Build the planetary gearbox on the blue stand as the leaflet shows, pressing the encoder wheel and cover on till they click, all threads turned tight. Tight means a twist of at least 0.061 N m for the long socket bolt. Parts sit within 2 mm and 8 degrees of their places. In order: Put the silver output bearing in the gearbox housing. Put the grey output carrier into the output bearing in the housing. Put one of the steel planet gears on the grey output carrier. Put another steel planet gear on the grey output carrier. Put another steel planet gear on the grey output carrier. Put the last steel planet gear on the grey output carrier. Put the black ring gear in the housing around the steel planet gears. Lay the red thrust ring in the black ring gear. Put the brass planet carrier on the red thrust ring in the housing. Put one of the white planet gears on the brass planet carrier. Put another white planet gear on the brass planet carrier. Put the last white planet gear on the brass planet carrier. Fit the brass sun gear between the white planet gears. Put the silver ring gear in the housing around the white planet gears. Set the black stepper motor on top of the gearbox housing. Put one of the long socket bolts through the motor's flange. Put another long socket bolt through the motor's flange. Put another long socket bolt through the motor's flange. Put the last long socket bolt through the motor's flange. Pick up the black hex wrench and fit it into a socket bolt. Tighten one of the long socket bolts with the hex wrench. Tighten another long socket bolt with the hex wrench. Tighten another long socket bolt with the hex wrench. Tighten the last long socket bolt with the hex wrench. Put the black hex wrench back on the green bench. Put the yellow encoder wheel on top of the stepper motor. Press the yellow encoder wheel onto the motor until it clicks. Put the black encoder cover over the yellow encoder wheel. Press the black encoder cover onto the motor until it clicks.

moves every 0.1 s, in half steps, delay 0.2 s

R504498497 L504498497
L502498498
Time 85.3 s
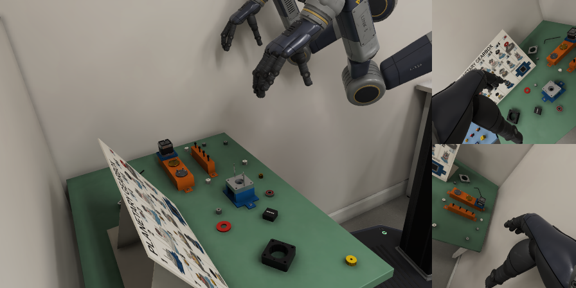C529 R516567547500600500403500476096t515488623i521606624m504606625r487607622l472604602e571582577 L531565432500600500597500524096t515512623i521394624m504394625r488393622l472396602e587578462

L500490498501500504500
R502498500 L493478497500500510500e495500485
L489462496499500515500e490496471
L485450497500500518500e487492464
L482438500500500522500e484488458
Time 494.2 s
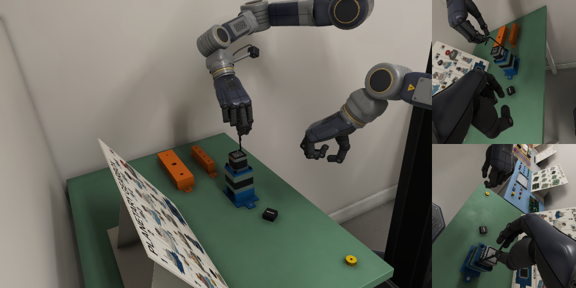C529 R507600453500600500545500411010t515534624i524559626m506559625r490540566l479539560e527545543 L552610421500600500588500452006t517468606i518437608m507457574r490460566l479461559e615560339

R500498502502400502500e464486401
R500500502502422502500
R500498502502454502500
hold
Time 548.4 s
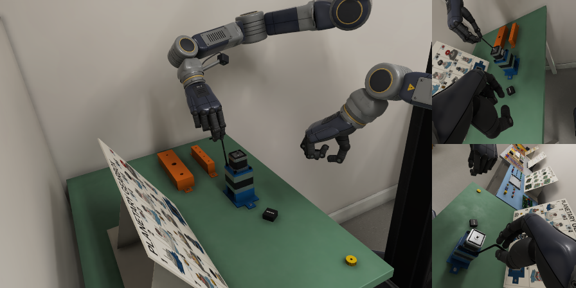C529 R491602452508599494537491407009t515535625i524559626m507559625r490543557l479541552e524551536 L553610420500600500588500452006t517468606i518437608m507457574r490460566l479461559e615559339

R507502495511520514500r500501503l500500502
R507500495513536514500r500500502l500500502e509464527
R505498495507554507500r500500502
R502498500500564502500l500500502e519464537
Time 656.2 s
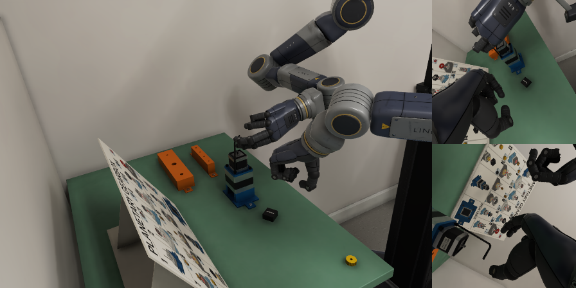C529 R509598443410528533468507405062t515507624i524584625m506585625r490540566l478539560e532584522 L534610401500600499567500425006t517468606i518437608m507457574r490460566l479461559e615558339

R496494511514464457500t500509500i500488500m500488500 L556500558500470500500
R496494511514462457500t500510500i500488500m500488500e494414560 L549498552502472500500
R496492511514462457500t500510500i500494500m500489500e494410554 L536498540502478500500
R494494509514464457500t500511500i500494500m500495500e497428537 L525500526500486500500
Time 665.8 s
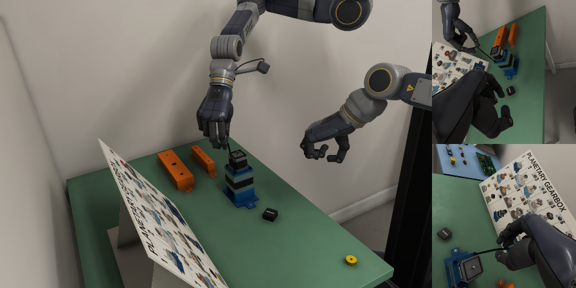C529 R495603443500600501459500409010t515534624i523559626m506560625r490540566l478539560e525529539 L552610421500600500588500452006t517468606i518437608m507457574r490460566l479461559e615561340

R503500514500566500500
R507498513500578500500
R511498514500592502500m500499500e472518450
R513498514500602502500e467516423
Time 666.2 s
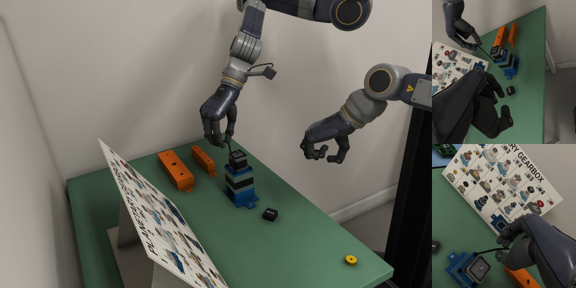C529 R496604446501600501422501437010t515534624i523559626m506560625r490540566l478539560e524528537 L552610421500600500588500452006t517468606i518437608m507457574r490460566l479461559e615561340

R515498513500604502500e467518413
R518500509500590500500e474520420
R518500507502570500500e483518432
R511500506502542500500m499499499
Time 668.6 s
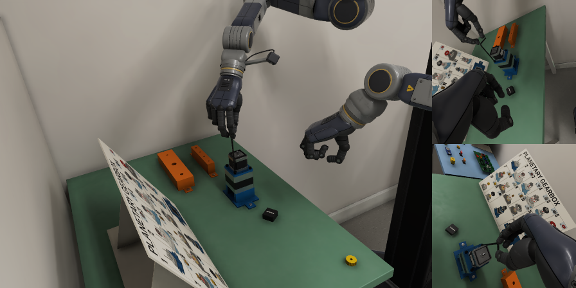C529 R501600450500600500465500407010t515534624i523559626m507559625r490540566l478539560e530529547 L552610421500600500588500452006t517468606i518437608m507457574r490460566l479461559e615561340

R502500502500416500500e474560460
R502500502500402500500
R503500504500392500500e456524419
R501500504500388502500
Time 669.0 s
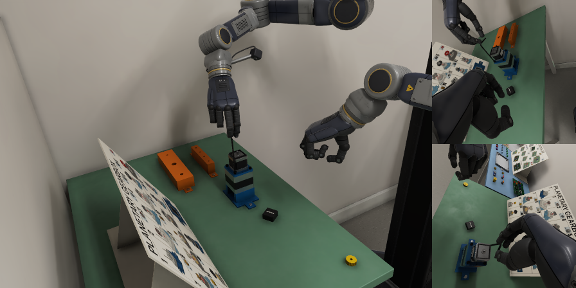C529 R501600451500600500518500402010t515534624i523559626m507559625r490540566l478539560e527543544 L552610421500600499588500452006t517468606i518437608m507457574r490460566l479461559e615561340

R498498502500388502500e457490394
R500498502502390502500
R498498502502406502500
R498498502502426502500e485484423
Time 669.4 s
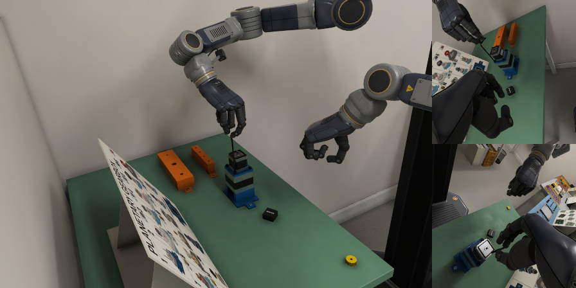C529 R501600451500600499584499446010t515534624i523559626m507559625r490540566l478539560e519546526 L552610421500600499588500452006t517468606i518437608m507457574r490460566l479461559e615561340

R500498502502458502500
R500498502502486502500
hold
hold
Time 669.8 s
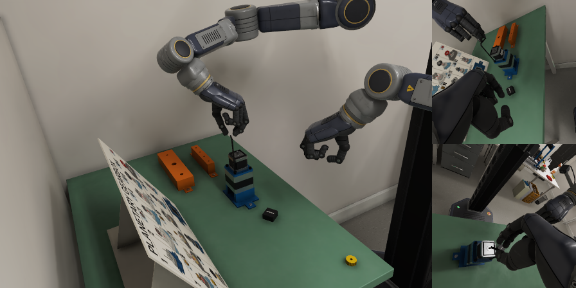C529 R500600451500600499600500497010t515534624i523559626m507559625r490540566l478539560e515543511 L552610420500600500588500452006t517468606i518437608m507457574r490460566l479461559e615561340

R504504501500498500500
R504510501
R504516501500498502500
R502518502500502502500
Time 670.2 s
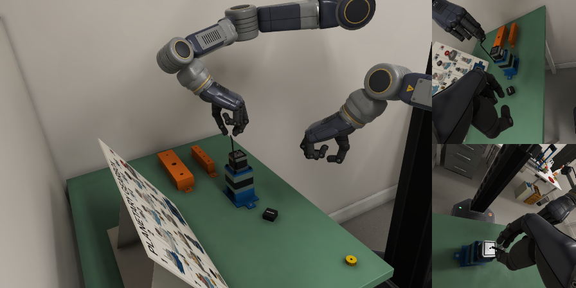C529 R500600452500600500600500498010t515534624i523559626m507559625r490540566l478539560e515543510 L552610421500600500588500452006t517468606i518437608m507457574r490460566l479461559e615561340

R504512501500524500500
R504502501500552500500e506508542
R510498500500576500500
R516498499500594500500e526516593
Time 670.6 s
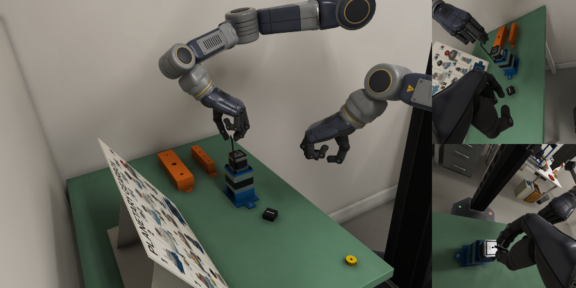C529 R501603451500600500600500492010t515534624i523559626m507559625r490540566l478539560e515546512 L552610420500600500588500452006t517468606i518437608m507457574r490460566l479461559e615561340

R522498496498600500500e533510597
R525498491498602500500e539502592
R526498487498602500500t501501500e541490584
R523498483498600500500
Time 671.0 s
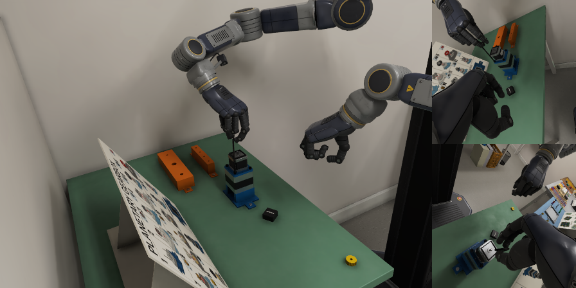C529 R503604451500600501574501433010t514534624i523559626m507559625r490540566l478539560e520548530 L552610421500600500588500452006t517468606i518437608m507457574r490460566l479461559e615561340

R519498482498586500500e522452540
R513498483498574500500e509430517
R509498484500568502500t501501500
R507498484500562502500
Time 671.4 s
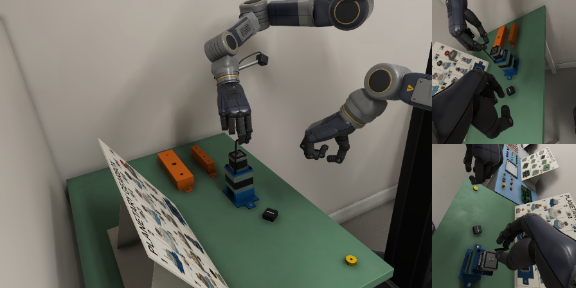C529 R508603448500600501512501401010t515534624i523559626m507559625r490540566l478539560e528542545 L552610421500600500588500452006t517468606i518437608m507457574r490460566l479461559e615561340

R507498484498556500500e491458477
R505500485498554498500m499500501e488498482
R503500485500558500500
R498498482500566500500
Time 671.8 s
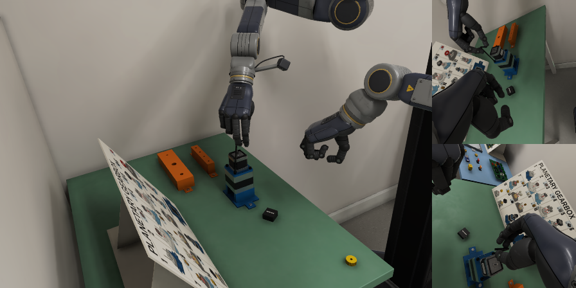C529 R509603444500600501466501406010t515534625i523559626m507559625r490540566l478539560e527527542 L552610421500600500588500452006t517468606i518437608m507457574r490460566l479461559e615561340

R494498481498574500500
R490498480500582502500m500499499e463530428
R488498480500592502500e461522398
R484498481500600502500e465520383
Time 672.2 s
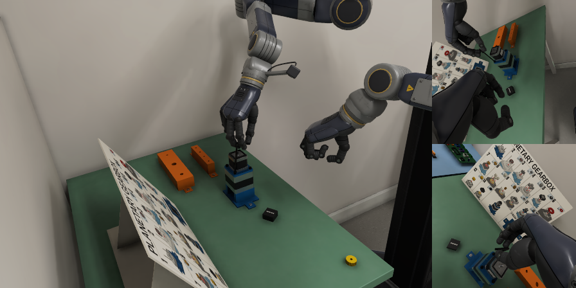C529 R508604440501600500426501432010t515534625i523559626m506560626r490540566l478539560e522532535 L552610421500600500588500452006t517468606i518437608m507457574r490460566l479461559e615561340

R478498484500604500500e474522381
R480498490502594500500m501499499
R485500495502576500500
R492500500502552500500
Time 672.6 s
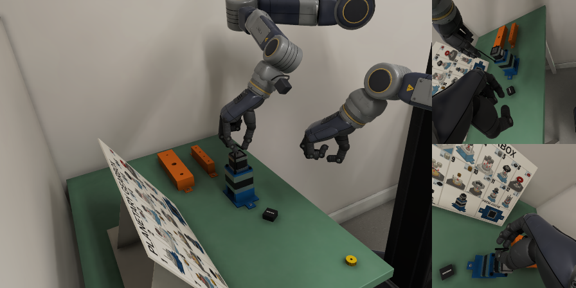C529 R504603436500600499400500498010t515534625i523559626m506560626r490540566l478539560e515537513 L552610421500600500588500452006t517468606i518437608m507457574r490460566l479461559e615561340

R496500503502524500500
hold
Rt500500499
hold
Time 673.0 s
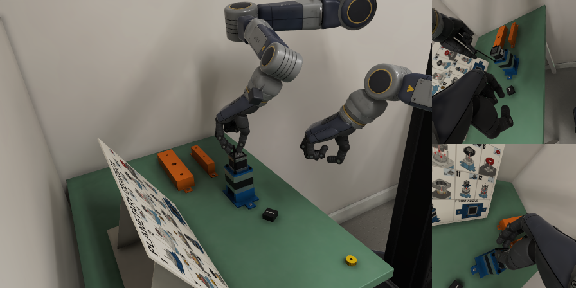C529 R502603435500600500407500537010t515534625i523559626m507559625r490540566l478539560e514541502 L552610420500600500588500452006t517468606i518437608m507457574r490460566l479461559e615561340

R502498500500486500500
R502498500500464500500t499501500m499500500e498484531
R502498502500446500500t500500501
R505496503500438500500
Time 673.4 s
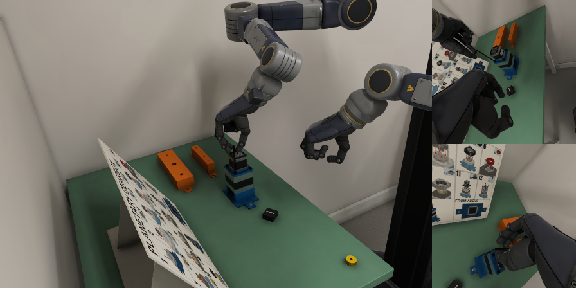C529 R502603435500600500406500533010t515534624i523559626m507559625r490540566l478539560e514541502 L552610420500600500588500452006t517468606i518437608m507457574r490460566l479461559e615561340

R504490501498434500500e509482566
R504482501498430500500e514474571
R505482503500424500500e519478576
R505488503500416500500e524486581
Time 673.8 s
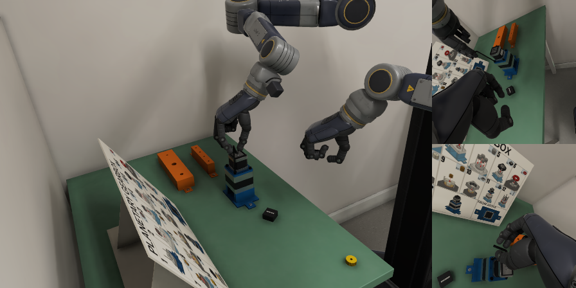C529 R502603435500600501401500489010t515534625i523559626m506559625r490540566l478539560e515536514 L552610421500600500588500452006t517468606i518437608m507457574r490460566l479461559e615561340

R505492503498412498500e527482574
R505496503498420498500e523478555
R503496504498430500500
R500498502498436500500
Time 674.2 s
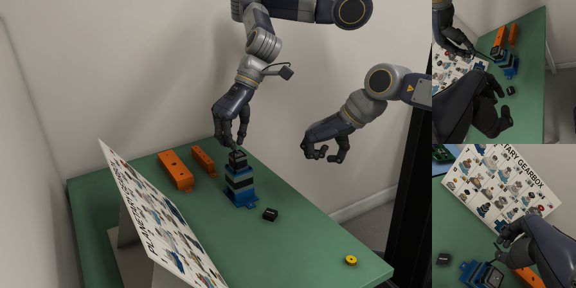C529 R503600436500600501425501434010t515534625i523559626m506559625r490540566l478539560e520532530 L552610421500600500588500452006t517468606i518437608m507457574r490460566l479461559e615561340

R500498502500436500500
R502498502500436500500
R503498504500436500500e498546498 Le500500498
R503500504500432500500
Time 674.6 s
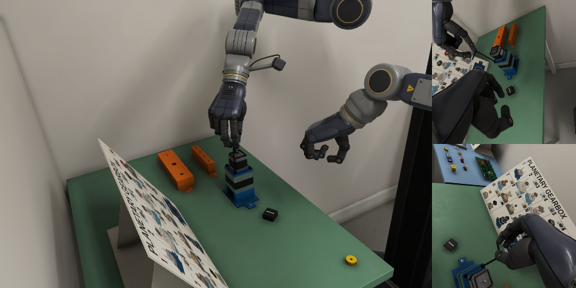C529 R503600436500600501467501406010t515534625i523559626m506559625r490540566l478539560e523532536 L552610421500600500588500452006t517468606i518437608m507457574r490460566l479461559e615561340

R502498502500418500500e485556466
R503500504500406500500
R501500504500398500500e473528424
R501500504500390500500
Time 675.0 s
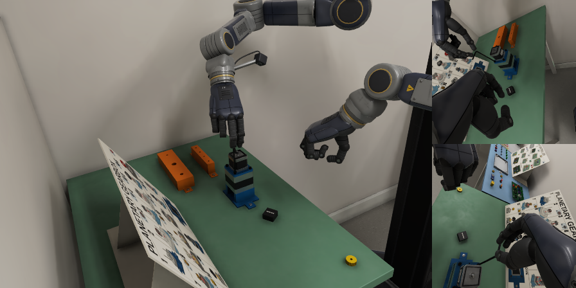C529 R503600437500600501519501402010t515534625i523559626m506559625r490540566l478539560e521543534 L552610421500600499588500452006t517468606i518437608m507457574r490460566l479461559e615561340

R500498502500386500500e474496387
R500500502502388502500
R500498502502402502500e488478388
R500498502502422502500
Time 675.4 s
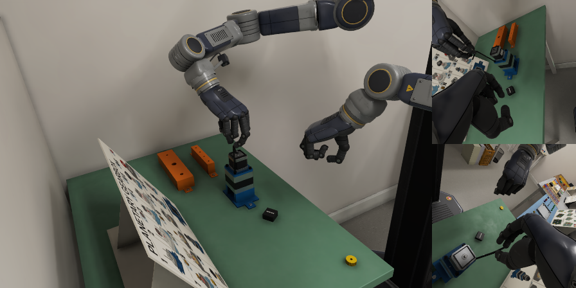C529 R502600437500600499584499445010t515534625i523559626m506559625r490540566l478539560e516547515 L552610421500600499588500452006t517468606i518437608m507457574r490460566l479461559e615561340

R500496502502452502500
R500498502
hold
hold
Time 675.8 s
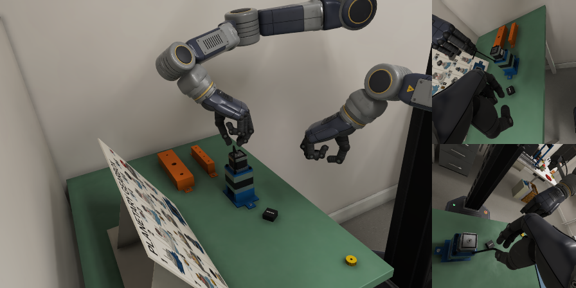C529 R502599437500600500600500500010t515534625i523559626m506559625r490540566l478539560e515544498 L552610420500600500588500452006t517468606i518437608m507457574r490460566l479461559e615561340

R502506502500494502500
R504512499500490502500
R504516499500494500500
R502516500500502500500
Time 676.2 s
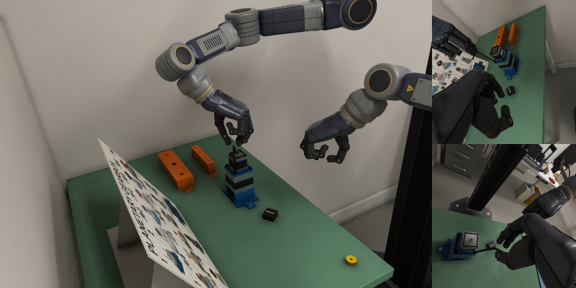C529 R502600438500600500600500503010t515534625i523559626m506559625r490540566l478539560e515544497 L552610421500600500588500452006t517468606i518437608m507457574r490460566l479461559e615561340

R502510502500526500500
R503504504500552500500e499510549
R501500504498578500500
R494498503498594500500e509512596
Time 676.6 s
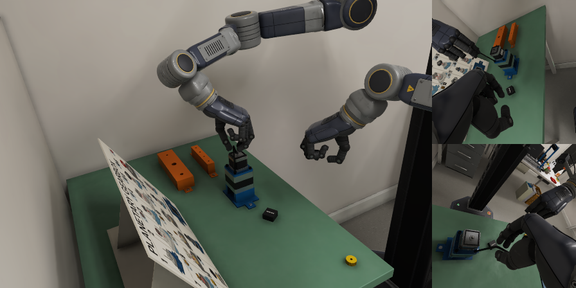C529 R502603437500600501600500497010t515534625i523559626m506559625r490540566l478539560e515546498 L552610420500600500588500452006t517468606i518437608m507457574r490460566l479461559e615561340

R489496504498602500500
R485498505500604500500e521506596
R483498507500604500500m501500501e527496595
R483498509498602500500e526482582
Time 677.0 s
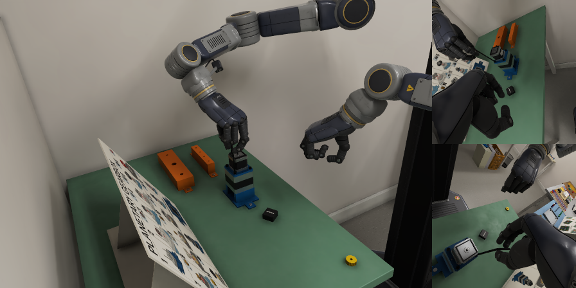C529 R501603438499600501578501437010t515534625i523559626m506559625r490540566l478539560e516548517 L552610421500600500588500452006t517468606i518437608m507457574r490460566l479461559e615561340

R486498513498596500500t500501499e526468570
R489498514498590502500e520440551
R494498513498582502500m500499499e514426530
R498498513498570500500e511418512
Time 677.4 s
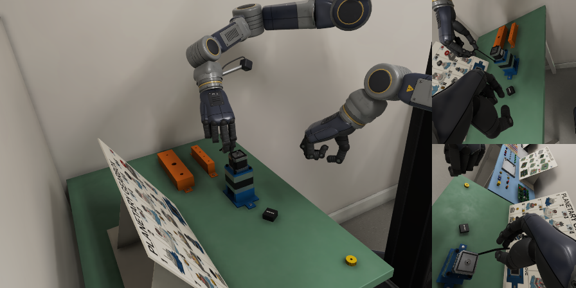C529 R497603440500600501513501401010t515534625i523559626m507560626r490540566l478539560e522544535 L552610421500600500588500452006t517468606i518437608m507457574r490460566l479461559e615561340

R500498512498564500500e506436497
R501500514500564500500e504468497
R502498512500564500500m499499500
R503498514500562500500
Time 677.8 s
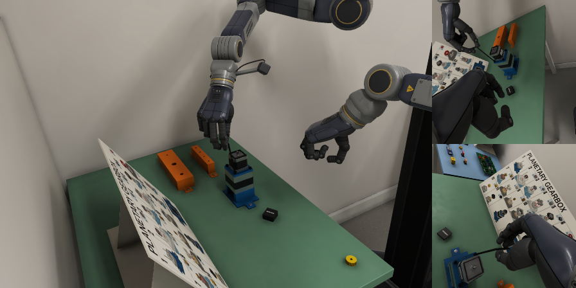C529 R496604443499600500459500409010t515534624i523559626m507559625r490540566l478539560e525529539 L552610421500600500588500452006t517468606i518437608m507457574r490460566l479461559e615561340

R503498514500566500500
R507498513500578500500
R511498514500592500500t500501501e473514444
R513500514500600500500e467514427
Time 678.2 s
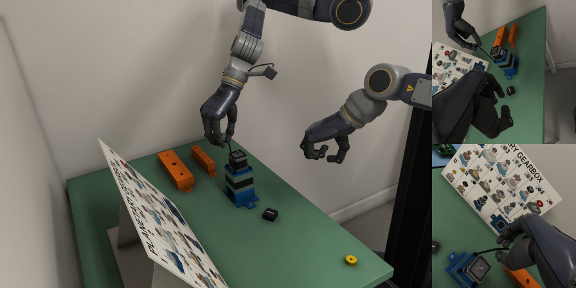C529 R496604446500600501422500438010t515534624i523559626m506559625r490540566l478539560e524527537 L552610421500600500588500452006t517468606i518437608m507457574r490460566l479461559e615561340

R516498511500602502500e467520413
R518498509500588502500e474524420
R516500507502570500500m501500499e483520434
R511500506502542498500t500501499e492510457
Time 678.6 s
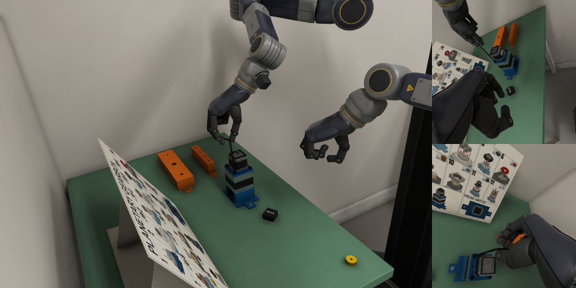C529 R498603448500600499400500504010t515534625i523559626m506559626r490540566l478539560e518531523 L552610421500600500588500452006t517468606i518437608m507457574r490460566l479461559e615561340

Re496504480
R504500501502502500500
hold
hold
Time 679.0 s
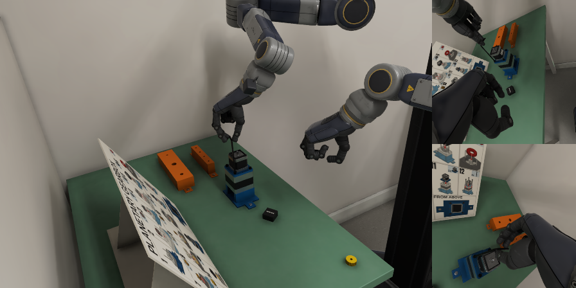C529 R500603449500600499407500537009t515535625i523559626m507560625r490540566l478539560e516533515 L552610420500600500588500452006t517468606i518437608m507457574r490460566l479461559e615561340

R502500500500474500500m499499500
R502500500500446500500
R503496504500434500500e517480566
R505492503500432500500t500499500m500500501
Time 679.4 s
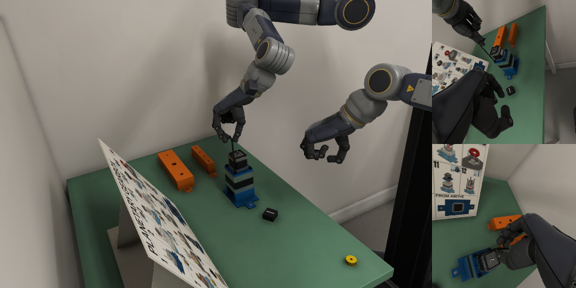C529 R500603449500600500405500530009t515535624i523559626m507559625r490540566l478539560e516533516 L552610420500600500588500452006t517468606i518437608m507457574r490460566l479461559e615561340

R504486501500430500500e528476568
R504482501498428500500e534474571
R504484501498428500500e535478566
R504490501500430498500
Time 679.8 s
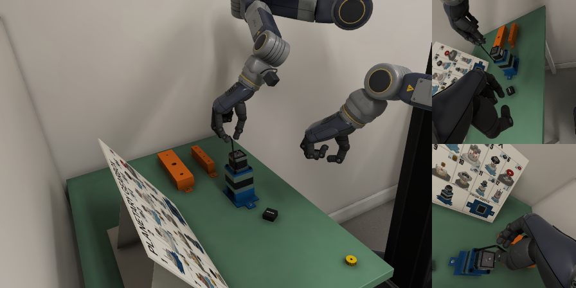C529 R500602449500600501402500479010t515534624i523559626m506559626r490540566l478539560e520529530 L552610421500600500588500452006t517468606i518437608m507457574r490460566l479461559e615561340

R505494503500430498500e529496545
R504494501498434500500
R502496502498438500500
R500498502500438500500
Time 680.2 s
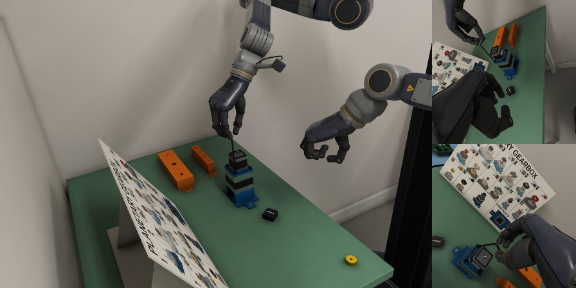C529 R501600450500600501427501432010t515534624i523559626m506559626r490540566l478539560e527525542 L552610421500600500588500452006t517468606i518437608m507457574r490460566l479461559e615561340

R500498502500438500500
R503498504498436500500
R505498503498432500500
R505500503500430500500
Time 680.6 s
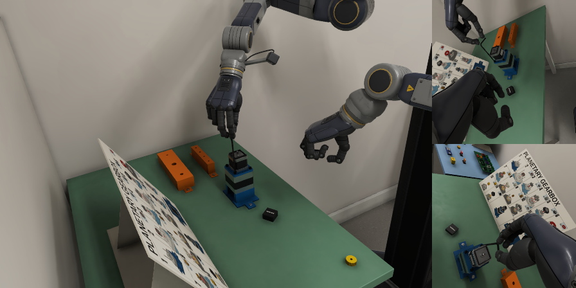C529 R501600450500600501465501406010t515534624i523559626m506559626r490540566l478539560e530528547 L552610421500600500588500452006t517468606i518437608m507457574r490460566l479461559e615561340

R502500502502418500500e474554462
R500500502502402500500e461536436
R500498502500392500500
R500498502500388500500e454510403
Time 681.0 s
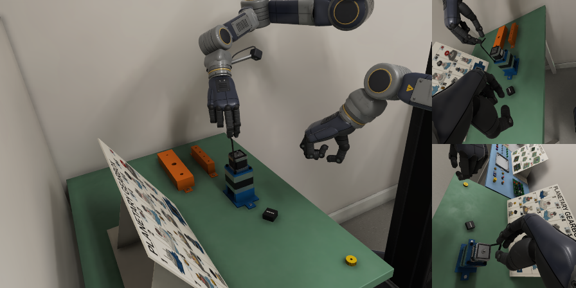C529 R501600451500600500518500402010t515534624i523559626m506559626r490540566l478539560e527543544 L552610421500600499588500452006t517468606i518437608m507457574r490460566l479461559e615561340

R501500504500386502500e456492392
R500500502500388502500
R500498502502400502500e473484395
R498498502502418502500
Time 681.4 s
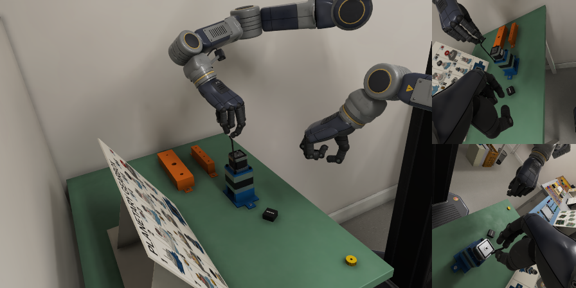C529 R501600451500600499585500447010t515534624i523559626m506559626r490540566l478539560e518545526 L552610421500600499588500452006t517468606i518437608m507457574r490460566l479461559e615561340

R498498502502450502500
R500498502502480502500
hold
hold
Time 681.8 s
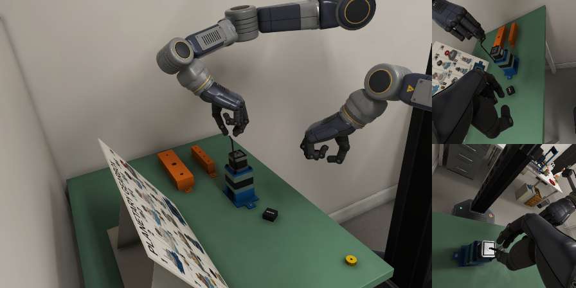C529 R500600451501600499600499503010t515534624i523559626m506559626r490540566l478539560e515543509 L552610420500600500588500452006t517468606i518437608m507457574r490460566l479461559e615561340

R502506502500498502500
R502514502500494500500
R502518502
R502516502500504500500
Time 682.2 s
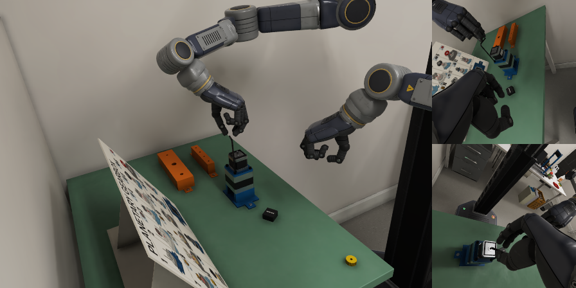C529 R500600452500600500600500506010t515534624i523559626m506559626r490540566l478539560e515543509 L552610421500600500588500452006t517468606i518437608m507457574r490460566l479461559e615561340

R502510500500526502500e501504514
R504504499500552502500e506506542
R510500500500578500500
R516498501500596500500e522516593
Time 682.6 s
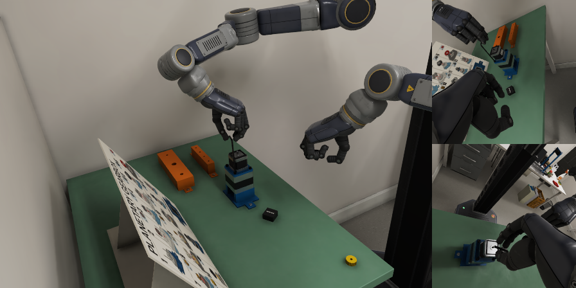C529 R500604451500600500600500500010t515534624i523559626m506559626r490540566l478539560e515545510 L552610420500600500588500452006t517468606i518437608m507457574r490460566l479461559e615561340

R522496498498602500500e533506606
R527496493498604500500e540504602
R528498486498604500500m500500499e542500588
R525498483498602500500t501501500e539482574
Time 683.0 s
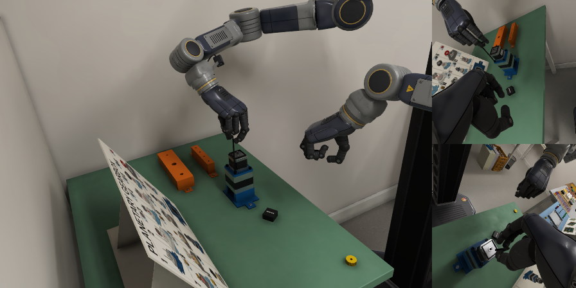C529 R503604451499600501578501438010t515534624i523559626m506559626r490540566l478539560e520547529 L552610421500600500588500452006t517468606i518437608m507457574r490460566l479461559e615561340

R519496482498590500500e526458548
R513498483498576500500e513436524
R509500484498570502500e502422500
R507498484500564502500e498418488
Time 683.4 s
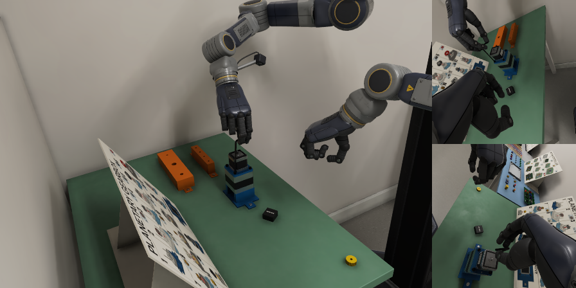C529 R508604448500600501516501401010t515534624i523559626m506560625r490540566l478539560e527543544 L552610421500600500588500452006t517468606i518437608m507457574r490460566l479461559e615561340

R507498486498556500500t500501500e493436475
R507500486500552498500e489478478
R505498485500554500500e484510481
R501500484500562500500e478528470
